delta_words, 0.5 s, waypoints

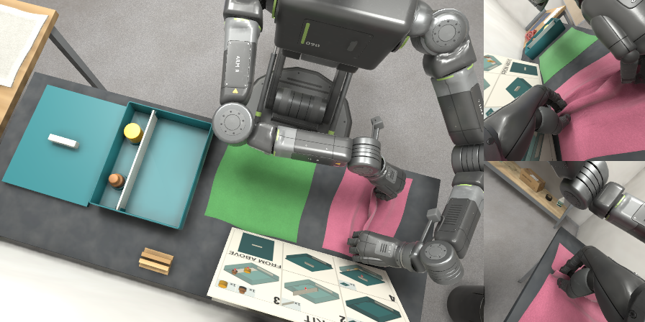R 384 967 195, 1 100 -1, 95 -1 -30, 0, tips 15 38 124, 22 51 126, 4 52 123, -13 47 122, -28 49 109. L 324 968 29, -1 100 0, 95 1 -31, 0, tips 16 -44 123, 21 -60 125, 4 -57 124, -13 -54 122, -28 -57 110. Base. Camera 982, 0 97 25, 100 0 0

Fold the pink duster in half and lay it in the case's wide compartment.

R left 1 up 23 away 2 tipleft 1t501515494i498488495m500500500r500500500l500500500 L right 2 up 23 near 1 tipright 1t501488495i500507498m500503499r500500500l500500500 B500500500
